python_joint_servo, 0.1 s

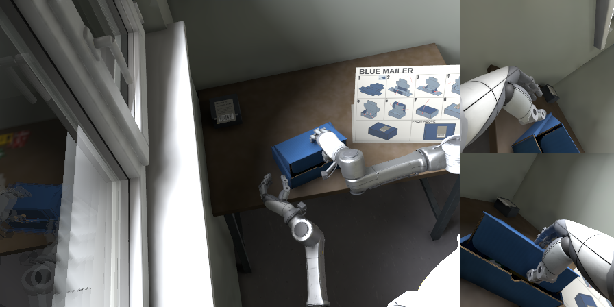R joints 50 33 -66 99 -2 -81 88, 732 -104 918, 38 -7 -92, 91 -17 39, 63, tips 12 12 134, 25 91 136, 6 92 136, -11 88 131. L joints 16 13 -31 91 -48 -36 156, 724 97 935, 77 -63 -11, -63 -77 6, 30, tips 15 -27 135, 25 -74 135, 6 -74 136, -12 -74 131. Torso joints 743. Base. Camera -17 508 2373, 53 -20 -82, -54 -83 -15
right.servo_j([0.872, 0.580, -1.159, 1.724, -0.027, -1.411, 1.532])
right.gripper.move(0.063)
right.move_thumb(0.012, 0.012, 0.134)
right.move_index(0.025, 0.091, 0.136)
right.move_middle(0.006, 0.092, 0.136)
right.move_ring(-0.011, 0.088, 0.131)
left.servo_j([0.284, 0.221, -0.535, 1.581, -0.842, -0.620, 2.727])
left.gripper.move(0.030)
left.move_thumb(0.015, -0.027, 0.135)
left.move_index(0.025, -0.074, 0.135)
left.move_middle(0.006, -0.074, 0.136)
left.move_ring(-0.012, -0.074, 0.131)
torso.move(0.743)
base.move(0.000, 0.000, 0.000)

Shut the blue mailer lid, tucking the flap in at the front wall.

right.servo_j([0.870, 0.579, -1.159, 1.721, -0.023, -1.411, 1.531])
right.gripper.move(0.048)
right.move_thumb(0.009, 0.018, 0.133)
right.move_index(0.025, 0.087, 0.136)
right.move_middle(0.006, 0.090, 0.135)
right.move_ring(-0.011, 0.086, 0.131)
left.gripper.move(0.031)
left.move_index(0.025, -0.073, 0.135)
left.move_middle(0.006, -0.075, 0.135)
